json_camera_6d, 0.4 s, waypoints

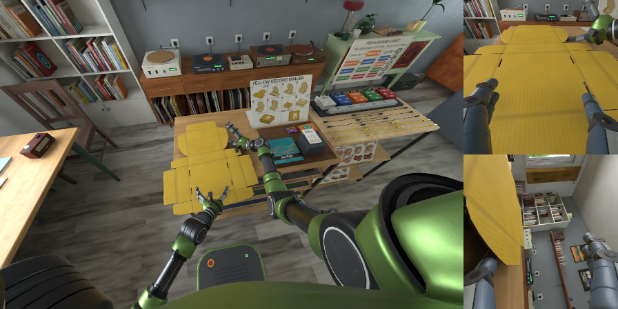R -25 -129 945, -82 -54 22, 12 -52 -85, 126, tips 0 -75 145, 12 74 147, -12 74 147. L -98 177 775, -13 -45 88, 99 -5 12, 126, tips 0 75 145, 12 -74 147, -12 -74 147. Base. Head -10 54. Camera 774, 0 -59 -81
{"right": {"position": [-0.025, -0.129, 0.945], "rotation": [-0.567, 0.665, -0.487, 0.115, -0.521, -0.846], "gripper": 0.126, "thumb": [0.000, -0.075, 0.145], "index": [0.012, 0.074, 0.147], "middle": [-0.012, 0.074, 0.147]}, "left": {"position": [-0.098, 0.177, 0.775], "rotation": [0.012, -0.892, -0.451, 0.991, -0.049, 0.124], "gripper": 0.126, "thumb": [0.000, 0.075, 0.145], "index": [0.012, -0.074, 0.147], "middle": [-0.012, -0.074, 0.147]}, "base": [0.000, 0.000, 0.000], "head": [-0.173, 0.941]}

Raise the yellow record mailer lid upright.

{"right": {"position": [-0.025, -0.129, 0.945], "rotation": [-0.567, 0.665, -0.487, 0.115, -0.521, -0.846], "gripper": 0.126, "thumb": [0.000, -0.075, 0.146], "index": [0.012, 0.074, 0.147], "middle": [-0.012, 0.074, 0.147]}, "left": {"position": [-0.111, 0.149, 0.806], "rotation": [0.054, -0.837, -0.545, 0.996, 0.004, 0.091], "gripper": 0.126, "thumb": [0.000, 0.075, 0.145], "index": [0.012, -0.074, 0.147], "middle": [-0.012, -0.074, 0.147]}, "base": [0.000, 0.000, 0.000], "head": [-0.172, 0.942]}
